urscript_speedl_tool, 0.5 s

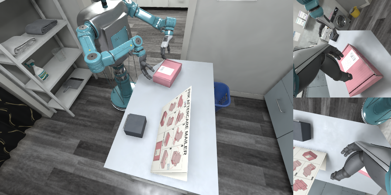R -19 640 658, 63 34 -70, -26 94 22, 77, tips 15 1 125, 21 93 125, 4 93 125. L 105 670 893, 20 97 -15, 52 2 85, 66, tips 15 -7 124, 21 -88 125, 4 -88 126. Base. Camera 833, -6 81 59, 100 8 0

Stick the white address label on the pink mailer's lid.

speedl(in_tool([0.000, 0.000, 0.000, 0.00, 0.00, 0.00]), a=5) # right
rq_move(49) # right
set_thumb([0.000, 0.000, 0.000]) # right
set_index([0.000, 0.000, 0.000]) # right
set_middle([0.000, 0.000, 0.000]) # right
speedl(in_tool([-0.032, 0.209, -0.043, 0.00, 0.00, 0.00]), a=5) # left
rq_move(49) # left
set_thumb([0.000, 0.000, 0.000]) # left
set_index([0.000, 0.000, 0.000]) # left
set_middle([0.000, 0.000, 0.000]) # left
set_base([0.000, 0.000, 0.000])
